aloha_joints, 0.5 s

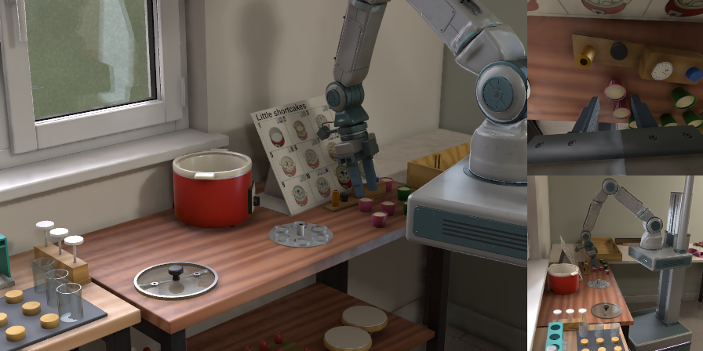R joints 15 46 -4 115 -2 35 -13, 422 -137 735, -29 2 -96, -5 -100 0, 47. Torso joints 483. Base. Camera -368 1485 1343, 53 -79 -31, -83 -55 -1
[0.263, 0.809, -0.069, 2.009, -0.040, 0.606, -0.227, 0.43, 0.483, 0.000, 0.000, 0.000]

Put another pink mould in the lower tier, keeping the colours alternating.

[0.265, 0.863, -0.068, 2.001, -0.040, 0.559, -0.225, 0.43, 0.483, 0.000, 0.000, 0.000]
